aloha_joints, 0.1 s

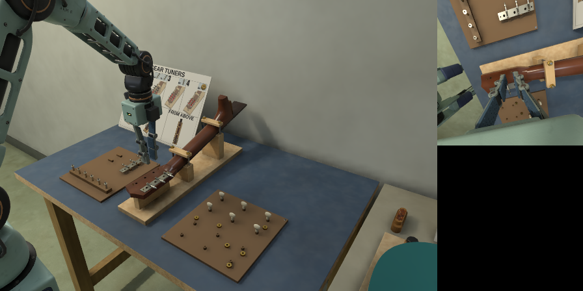R joints -15 29 3 101 -2 49 -76, 500 152 140, 1 0 -100, 99 10 1, 19. Torso joints 405. Base. Camera -5 -602 672, 64 59 -50, 67 -74 -2
[-0.267, 0.503, 0.059, 1.770, -0.038, 0.863, -1.331, 0.14, 0.405, 0.000, 0.000, 0.000]

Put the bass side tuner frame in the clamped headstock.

[-0.342, 0.579, 0.070, 1.652, -0.050, 0.906, -1.243, 0.14, 0.405, 0.000, 0.000, 0.000]
